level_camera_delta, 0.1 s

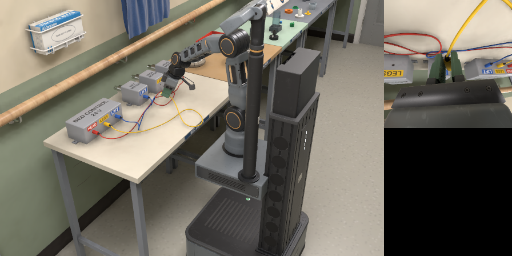R -146 966 1814, -42 91 3, -10 -1 -100, 15. Base. Camera 1052, -1 54 84, 100 2 0

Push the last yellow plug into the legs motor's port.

R510503553500516494485 B500500500
